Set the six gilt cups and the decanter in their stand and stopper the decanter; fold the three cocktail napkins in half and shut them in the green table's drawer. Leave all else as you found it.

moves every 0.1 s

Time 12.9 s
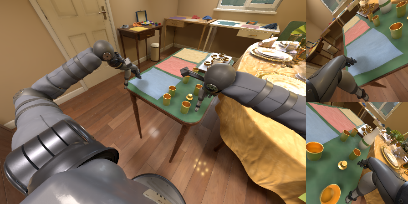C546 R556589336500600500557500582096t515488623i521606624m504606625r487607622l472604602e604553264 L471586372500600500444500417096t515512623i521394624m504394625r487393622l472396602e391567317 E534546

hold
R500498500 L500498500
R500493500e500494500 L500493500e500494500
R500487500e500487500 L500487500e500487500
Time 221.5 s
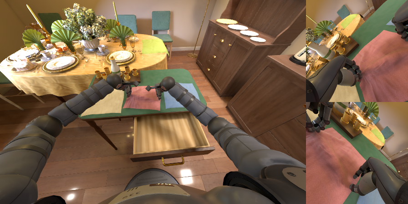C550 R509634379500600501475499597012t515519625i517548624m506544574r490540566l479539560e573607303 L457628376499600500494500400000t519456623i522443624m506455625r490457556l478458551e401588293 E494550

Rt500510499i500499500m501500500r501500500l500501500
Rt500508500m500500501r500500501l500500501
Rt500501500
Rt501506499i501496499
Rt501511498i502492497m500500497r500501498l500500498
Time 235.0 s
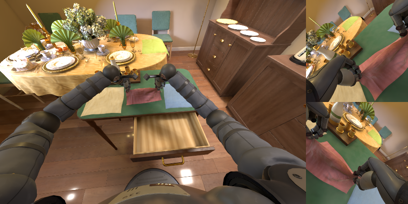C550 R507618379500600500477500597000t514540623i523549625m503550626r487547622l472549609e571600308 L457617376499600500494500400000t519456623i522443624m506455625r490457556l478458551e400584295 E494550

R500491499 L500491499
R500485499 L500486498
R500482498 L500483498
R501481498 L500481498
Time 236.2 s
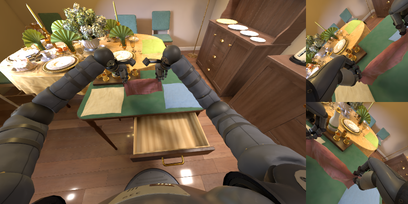C550 R508597377500600500477499597000t514540623i524549625m505550627r487547622l472549609e570592314 L457597374499600500494500400000t519456623i522443624m506456624r490457556l478458551e399575298 E494550

hold
hold
hold
hold
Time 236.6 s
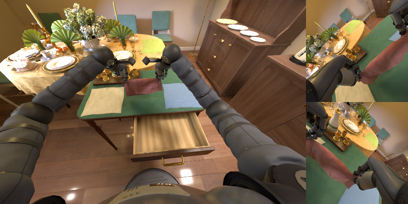C550 R508596377500600500477500597000t514540623i524549625m505550627r487547622l472549609e569591314 L457597374499600500494500400000t519456623i522443624m506456624r490457556l478458551e399574298 E494550

hold
hold
hold
hold
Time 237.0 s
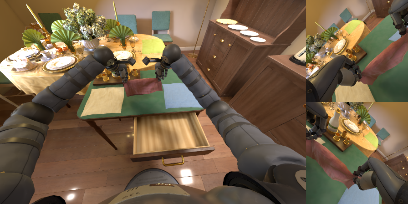C550 R508596377500600500477500597000t514540623i524549625m505550627r487547622l472549609e569591314 L457597374500600500494500400000t519456623i522443624m506456624r490457556l478458551e399574298 E494550

hold
hold
hold
R504500496 L503500496
R508501491499500500500 L507500491499500500500
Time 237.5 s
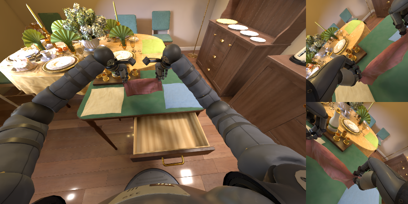C550 R509597377500600500477500597000t514540623i524549625m505550627r487547622l472549609e570592314 L458597373500600500494500400000t519456623i522443624m506456624r490457556l478458551e399575298 E494550

R512501486498500500500 L512500486498500500500
R516501482498500500500 L517500482497500500500
R518501479497500500500 L519500480497499500500i499510496
R519501479497500500500 L519500479497499500500
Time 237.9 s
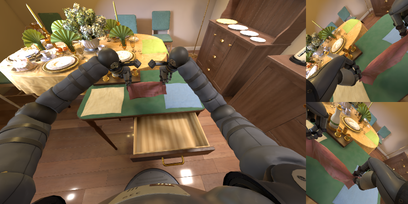C550 R515597369500600497477503597000t514540623i524549625m505550627r487547622l472549609e576595311 L464597366500600496495496400000t520455623i523442624m506458623r490457556l478458551e401575299 E494550

R519501479497500499500 L518500479497500500500
R518502479497500499500e520502492 L518500479497500499500m500502499
R518501479497500500500e527495492 L518500479497499499500
R519502479497500500500e532488492 L519500479497499500500
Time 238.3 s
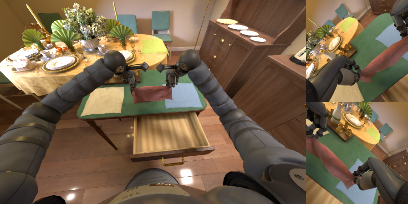C550 R523598360500600493477507597000t514540623i524549625m505550627r487547622l472549609e586595307 L473597356501600492496492400000t518451622i523441625m505465619r490457556l478458551e405577300 E494550

R519501479497501499500e534484491 L519500479497499500500
R519501479496501499500e533484490 L519500479497500500500
R518501479496500500500e528489488 L519500479497500500500
R518502479497500500500e526490486 L518500479497499500500e508493506
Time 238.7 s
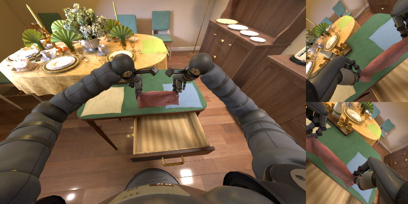C550 R532598350501599489478511597000t514540623i524549625m505550627r487547622l472549609e600589302 L481597347501599488496488401000t518451622i523441625m505465619r490457556l478458551e410577302 E494550

R518502479497500500500e527488485 L518501479497499500500e504483507
R518503478497500500500e524491484 L518502479497500500500e503480507
R516506478496500500500 L516504479497500500500e504483506
R513508480496500499500 L513507479496499499500e504488504
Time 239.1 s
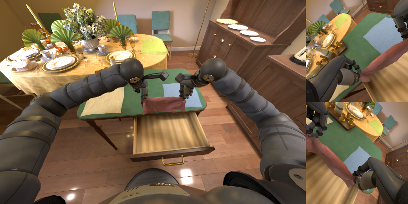C550 R539600340501599484478516596000t514540623i524549625m505550627r487547622l472549609e610585295 L489598337501599484497484401000t518451622i523441625m505465619r490457556l478458551e411570306 E494550

R510510482494500499500 L510510481494499499500t500482490e503498502
R508512483492500499500 L508512483492500499500e504505501
R506514484492500499500 L506514484492500499500e501503500
R504516485492500499500 L504515485492500499500e499498500
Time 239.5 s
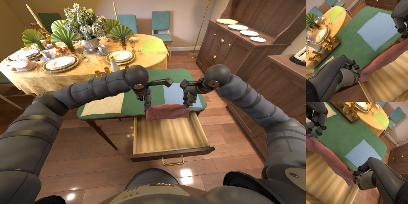C550 R543605332502597474479526594000t514541623i524549625m505550627r487547622l472549609e614586290 L493604329502596473498473404000t518451622i523440625m505465619r490457556l478458551e413570306 E494550

R504517484492500499500 L503516485492500499500e499502499
R504517484492500499500 L503517485492500499500
R503517484492500499500 L503517484492500499500
R502517485492500499500 L503517484492500499500
